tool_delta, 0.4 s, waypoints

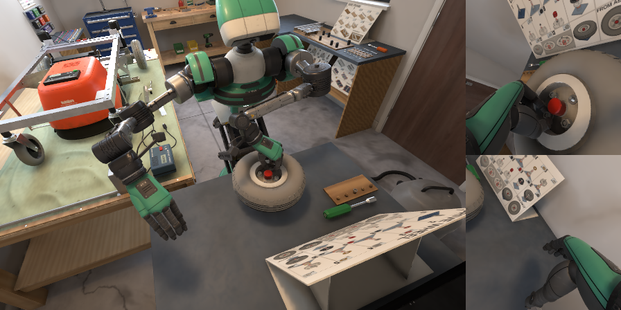R -203 496 305, 0 100 0, 74 0 -68, 95, tips 15 -8 124, 21 102 126, 4 102 125, -12 103 122, -27 100 104. L 97 585 537, 9 99 11, -91 4 41, 2, tips 16 -33 124, 16 -57 126, 7 -43 68, -10 -41 61, -22 -40 55. Base. Camera 690, -5 69 73, 100 7 0

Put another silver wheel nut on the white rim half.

R500500500500500500501t500499500i500501499m500500500l500501499 L500500500500500500507t500505500i499493500m500500502r500500501l501500501 B500500500
